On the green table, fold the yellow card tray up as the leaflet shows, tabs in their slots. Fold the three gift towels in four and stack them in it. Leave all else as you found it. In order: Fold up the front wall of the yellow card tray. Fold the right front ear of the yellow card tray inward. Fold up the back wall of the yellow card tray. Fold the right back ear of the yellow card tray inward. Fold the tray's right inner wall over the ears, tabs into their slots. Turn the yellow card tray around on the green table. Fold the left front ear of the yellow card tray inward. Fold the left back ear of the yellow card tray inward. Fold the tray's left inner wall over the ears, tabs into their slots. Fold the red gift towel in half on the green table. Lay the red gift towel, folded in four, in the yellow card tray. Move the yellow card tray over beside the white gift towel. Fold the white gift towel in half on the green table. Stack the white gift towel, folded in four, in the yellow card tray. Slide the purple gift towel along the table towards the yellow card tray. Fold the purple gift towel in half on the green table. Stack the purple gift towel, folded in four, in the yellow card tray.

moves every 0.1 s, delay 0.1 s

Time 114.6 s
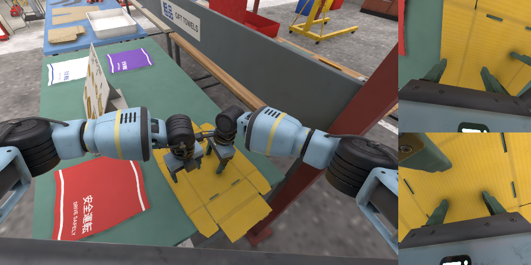C549 R512646339482598491459500591080e577574293 L489636323503600502583497555080e414567300

L505496504
L504497504
L503499503
L501500501
hold
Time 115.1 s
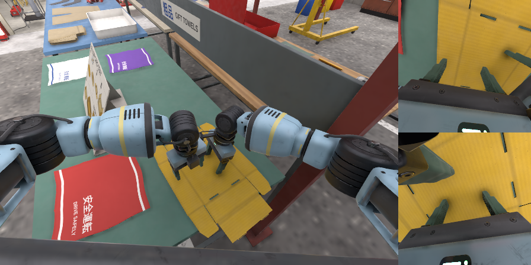C549 R512646339482598491459500591080e577574293 L491634324503600502583497555080e416567300

hold
L492503496
L484506492500500499500
L482511491
L485515492501500499500
L490519494
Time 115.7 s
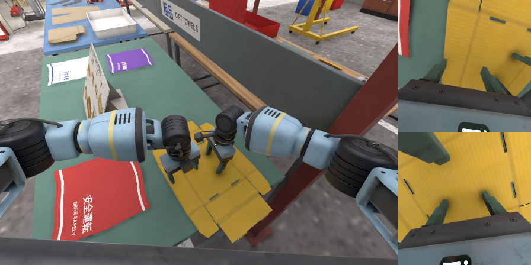C549 R512646339482598491459500591080e577574293 L486637322504600502583496555080e410568298

L494519496
L497513499
hold
hold
L500500500
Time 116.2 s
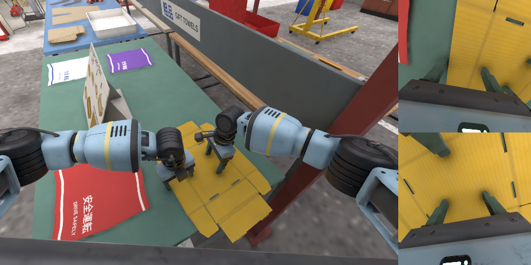C549 R512646339482598491459500591080e577574293 L482644319504600503583495555080e408571296

hold
L500501501
L500502501
L500503500
L500503500
L500503501
L500503501
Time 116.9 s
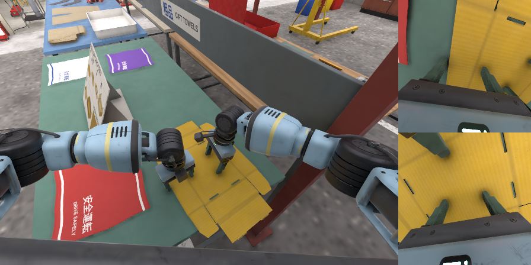C549 R512646339482598491459500591080e577574293 L482645319504600503583495555080e408571296

hold
L500502501
hold
L500500501
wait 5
L499501500500500500497
